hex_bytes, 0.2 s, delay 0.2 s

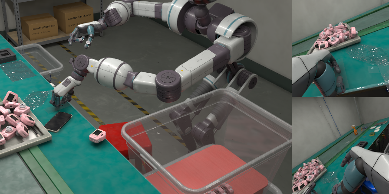R -318 889 1952, -27 55 -79, -95 0 33, 46, tips 21 13 154, 22 103 155, 8 54 93. L -375 1109 1686, -12 99 11, 66 0 75, 3, tips 24 -41 133, 27 -75 135, 9 -54 93. Camera 1114, 3 52 85, 100 -5 0

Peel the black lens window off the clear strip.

8008008008008008009D88008008008008008008008008007FD801814800800800FA6800800800800800800800800800
